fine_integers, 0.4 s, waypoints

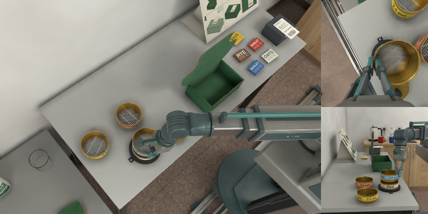R 420 515 89, 11 31 -95, 92 -39 -2, 4. Camera 230 784 1135, 26 -36 -89, -67 -74 10
41956,51503,8941,-24302,-16058,-3869,410

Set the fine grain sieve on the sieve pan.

41957,51453,7462,-24315,-16075,-3896,0
